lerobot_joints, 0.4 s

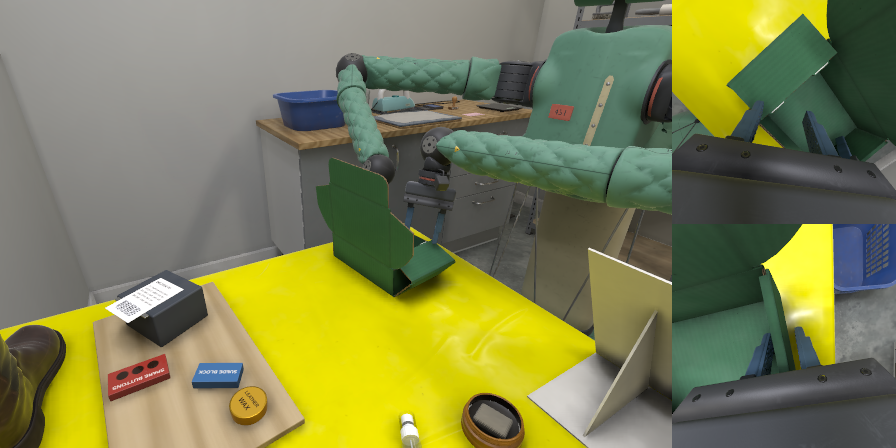R joints 99 50 -123 115 57 -56 -101, 762 -252 773, 42 -1 -91, -1 -100 0, 30. L joints 83 23 -92 109 65 -92 -57, 710 -60 857, 29 9 -95, 58 -81 10, 56. Torso joints 595. Base. Camera 1335 439 1267, -54 -72 -44, -80 60 -1
{"right_j1.pos": 99.4, "right_j2.pos": 50.1, "right_j3.pos": -122.8, "right_j4.pos": 114.8, "right_j5.pos": 56.7, "right_j6.pos": -56.3, "right_j7.pos": -101.3, "right_grip.pos": 28, "left_j1.pos": 83.3, "left_j2.pos": 22.8, "left_j3.pos": -91.9, "left_j4.pos": 109.4, "left_j5.pos": 65.4, "left_j6.pos": -92.1, "left_j7.pos": -56.6, "left_grip.pos": 51, "t1.pos": 595.3, "forward.pos": 0.0, "left.pos": 0.0, "turn_left.pos": 0.0}

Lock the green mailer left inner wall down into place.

{"right_j1.pos": 98.0, "right_j2.pos": 50.2, "right_j3.pos": -123.0, "right_j4.pos": 114.8, "right_j5.pos": 51.6, "right_j6.pos": -55.5, "right_j7.pos": -98.4, "right_grip.pos": 28, "left_j1.pos": 78.8, "left_j2.pos": 19.7, "left_j3.pos": -85.3, "left_j4.pos": 104.8, "left_j5.pos": 74.4, "left_j6.pos": -96.2, "left_j7.pos": -24.8, "left_grip.pos": 51, "t1.pos": 593.8, "forward.pos": -0.1, "left.pos": 0.0, "turn_left.pos": 0.0}
